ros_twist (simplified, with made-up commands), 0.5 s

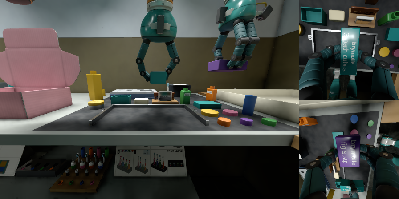R 494 -228 158, 10 -3 -99, -99 0 -10, 47, tips 0 -33 145, 12 32 147, -12 32 147. L 492 -21 122, 27 1 -96, 2 -100 -1, 35, tips 0 27 145, 12 -25 146, -12 -25 147. Base. Head 0 12. Camera 182 0 111, 98 0 -20, 0 -100 0

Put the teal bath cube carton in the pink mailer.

right_twist: {linear: {x: 0.000, y: 0.000, z: 0.000}, angular: {x: 0.00, y: 0.00, z: 0.00}}
right_gripper: {position: 0.033}
right_thumb: {thumb_x: 0.000, thumb_y: 0.000, thumb_z: 0.000}
right_index: {index_x: 0.000, index_y: 0.000, index_z: 0.000}
right_middle: {middle_x: 0.000, middle_y: 0.000, middle_z: 0.000}
left_twist: {linear: {x: -0.001, y: 0.000, z: 0.040}, angular: {x: 0.00, y: 0.00, z: 0.01}}
left_gripper: {position: 0.020}
left_thumb: {thumb_x: 0.000, thumb_y: 0.000, thumb_z: 0.000}
left_index: {index_x: 0.000, index_y: 0.000, index_z: 0.000}
left_middle: {middle_x: 0.000, middle_y: 0.000, middle_z: 0.000}
cmd_vel: {linear: {x: 0.000, y: 0.000}, angular: {z: 0.000}}
head: {pan: 0.00, tilt: 0.00}
